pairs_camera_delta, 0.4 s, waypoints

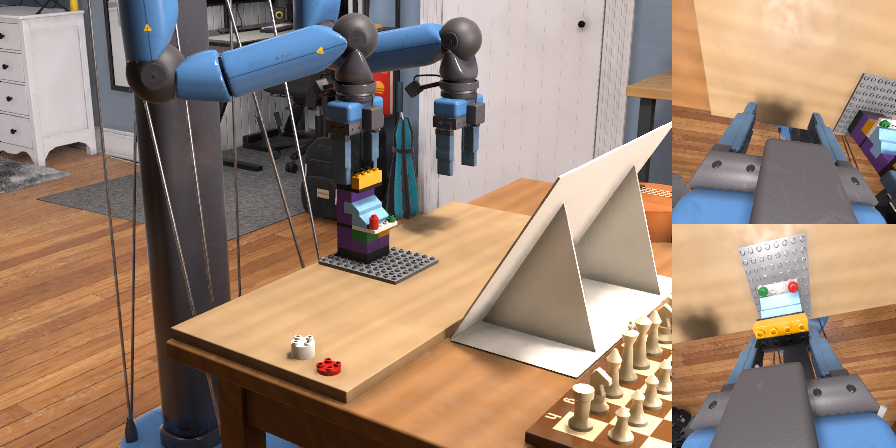R 33 -87 1525, 1 95 31, -62 25 -74, 63. L 221 -110 1656, 2 95 31, -62 25 -74, 73. Base. Camera 561, -1 -95 -31

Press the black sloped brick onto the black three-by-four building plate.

R: position x=+0 y=+1 z=+0 rotation rx=+0.1 ry=-0.2 rz=+0.6 grip=+15 | L: position x=+1 y=+0 z=+0 rotation rx=+0.0 ry=+0.0 rz=+0.1 | base forward=+0 left=+0 turn_left=+0.0
